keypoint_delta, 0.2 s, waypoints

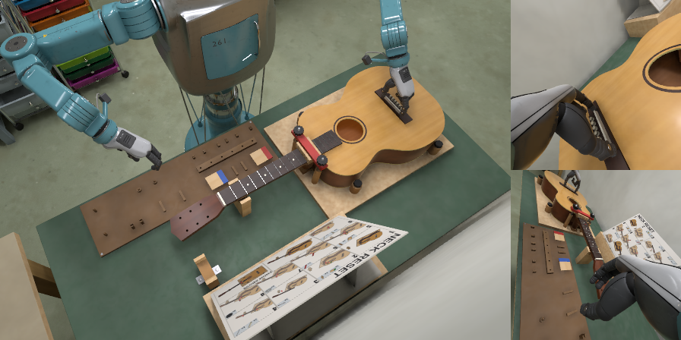R -297 886 470, 0 100 0, 95 0 -33, 41, tips 15 19 125, 24 74 126, 6 74 125. L 448 958 720, 3 100 1, -53 0 85, 50, tips 15 -2 125, 15 -89 126, 6 -45 63. Base. Camera 1089, 0 89 45, 100 0 0

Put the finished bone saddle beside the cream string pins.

R500500500t500500500m500500499 L500500500498501504503501496t500503500i500498499m500500500
